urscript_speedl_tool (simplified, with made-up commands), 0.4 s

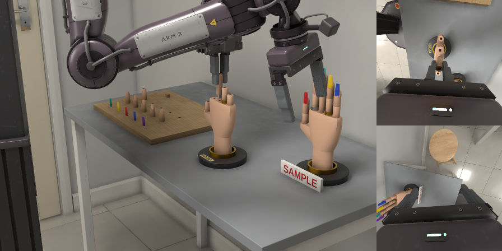R 214 322 1008, 24 97 0, -65 16 -74, 110. L 72 375 1394, 0 100 0, 85 0 53, 16. Base. Camera 1346, -1 34 94, 100 2 0

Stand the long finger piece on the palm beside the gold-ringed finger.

right: speedl(in_tool([0.000, 0.000, 0.000, 0.00, 0.00, 0.00]), a=5)
right: rq_move(0)
left: speedl(in_tool([0.000, 0.002, 0.017, 0.00, 0.00, 0.00]), a=5)
left: rq_move(255)
set_base([0.000, 0.000, 0.000])
